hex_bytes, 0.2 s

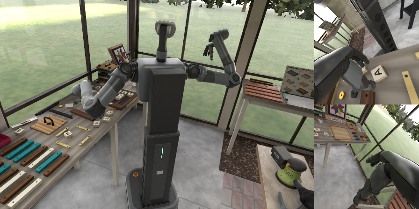R 454 447 1586, 0 100 0, -23 0 97, 96, tips 17 -13 122, 29 106 123, 6 107 125, -18 107 121. L -377 822 1173, 0 100 1, -100 0 -4, 54, tips 17 -11 123, 27 -82 125, 6 -82 125, -13 -41 66. Base. Camera 1744, 4 51 86, 100 -8 0

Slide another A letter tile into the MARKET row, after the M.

8008008008008008000008008008008008008008008008008008008008637EC84980480386A6FF800800800800800800800800800800800800800800800
